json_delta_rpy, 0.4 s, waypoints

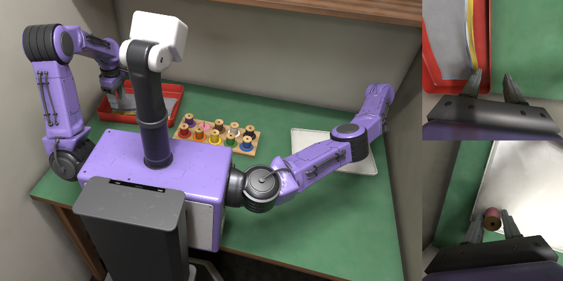R 556 -614 832, 0 0 -100, -58 81 0, 40. L 468 314 927, 0 -1 -100, -99 12 0, 48. Base. Camera -422 -210 1699, 69 12 -71, 19 -98 2

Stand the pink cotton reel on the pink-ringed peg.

{"right": {"position": {"x": 0.2, "y": -0.3, "z": 7.6}, "grip": 0.24}}
